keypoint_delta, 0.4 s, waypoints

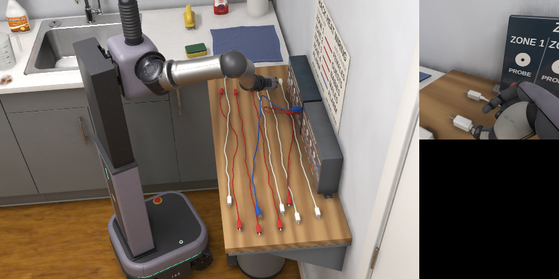R 174 1286 1726, -5 71 70, 100 0 7, 11, tips 12 23 104, 13 56 106, 5 36 62, -9 34 56. Base. Camera 1328, -4 68 73, 100 5 0

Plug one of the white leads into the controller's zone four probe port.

R499515520504500500495500500t500500500i500500500m500500499r500500500 B500500500
